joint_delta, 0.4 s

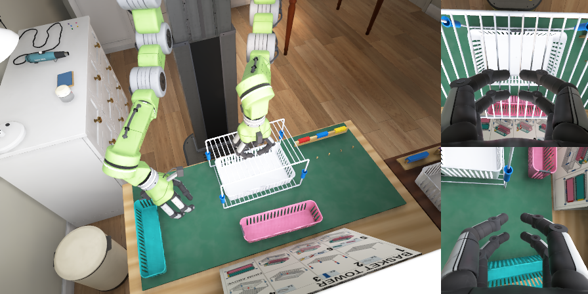R joints 19 -3 65 37 67 -117 22, 573 -242 129, 21 42 -88, 98 -2 22, 19, tips 19 -17 146, 18 18 146, -18 18 146, -18 -17 146. L joints -25 -8 72 47 57 -145 -8, 485 10 172, 1 0 -100, 0 100 0, 13, tips 19 14 130, 18 -15 131, -18 -14 131, -18 14 131. Torso joints 705. Base. Camera 939 -179 870, -58 11 -80, 28 96 -8

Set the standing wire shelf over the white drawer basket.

R500500500500500500500501t500500500i500500500m500500500r500499500 L499503460519470538472487t500488492i500520488m500520487r500480487
